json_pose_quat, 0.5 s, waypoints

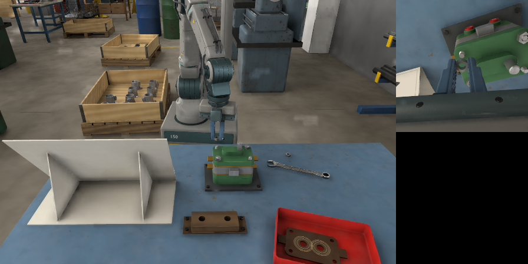R 442 138 154, 0 0 -100, 10 99 0, 16. Base. Camera 1234 164 635, -86 -10 -51, -11 99 -1
{"arm": {"position": [0.442, 0.138, 0.154], "rotation": [0.001, 0.051, 0.999, -0.001], "gripper": 0.016}, "base": [0.000, 0.000, 0.000]}

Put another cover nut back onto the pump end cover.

{"arm": {"position": [0.441, 0.138, 0.141], "rotation": [0.001, 0.045, 0.999, -0.001], "gripper": 0.000}, "base": [-0.001, 0.000, 0.000]}
